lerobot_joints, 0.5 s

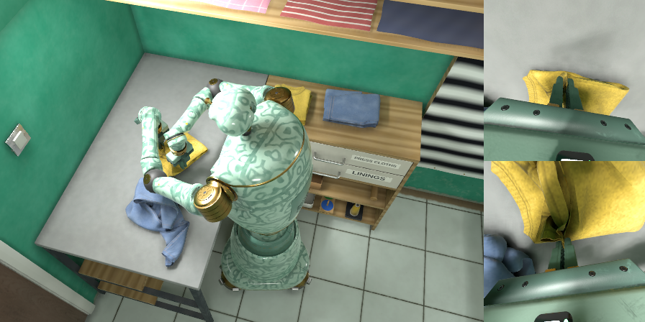R joints 84 8 -90 101 -143 111 70, 400 35 38, 0 0 -100, -23 -97 0, 4. L joints 73 0 -61 67 98 -127 -93, 553 -5 36, -1 -1 -100, -22 -98 1, 8. Torso joints 260. Base. Camera -306 687 1501, 28 -46 -84, -87 -50 -2
{"right_j1.pos": 84.4, "right_j2.pos": 7.8, "right_j3.pos": -89.7, "right_j4.pos": 101.3, "right_j5.pos": -142.6, "right_j6.pos": 111.1, "right_j7.pos": 70.4, "right_grip.pos": 3, "left_j1.pos": 73.0, "left_j2.pos": 0.3, "left_j3.pos": -61.1, "left_j4.pos": 66.6, "left_j5.pos": 97.9, "left_j6.pos": -126.8, "left_j7.pos": -92.6, "left_grip.pos": 7, "t1.pos": 259.6, "forward.pos": 0.0, "left.pos": 0.0, "turn_left.pos": 0.0}

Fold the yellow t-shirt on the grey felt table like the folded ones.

{"right_j1.pos": 86.5, "right_j2.pos": 4.1, "right_j3.pos": -91.0, "right_j4.pos": 97.2, "right_j5.pos": -141.1, "right_j6.pos": 113.8, "right_j7.pos": 69.0, "right_grip.pos": 5, "left_j1.pos": 72.0, "left_j2.pos": 2.9, "left_j3.pos": -58.2, "left_j4.pos": 68.7, "left_j5.pos": 98.7, "left_j6.pos": -124.6, "left_j7.pos": -96.1, "left_grip.pos": 7, "t1.pos": 259.6, "forward.pos": 0.0, "left.pos": 0.0, "turn_left.pos": 0.0}
